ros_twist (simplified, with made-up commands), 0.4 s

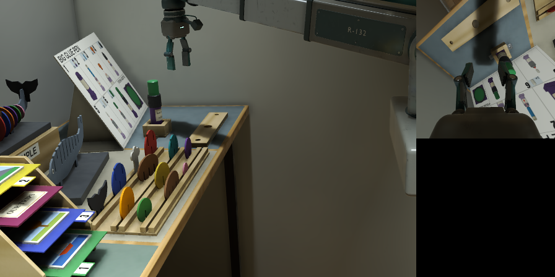R 731 -487 211, 0 0 -100, 50 87 0, 52. Base. Camera 259 1172 540, 22 -92 -32, -97 -21 -7

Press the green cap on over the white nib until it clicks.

twist: {linear: {x: -0.048, y: -0.022, z: 0.001}, angular: {x: 0.00, y: 0.00, z: 0.00}}
gripper: {position: 0.060}
cmd_vel: {linear: {x: 0.000, y: 0.000}, angular: {z: 0.000}}
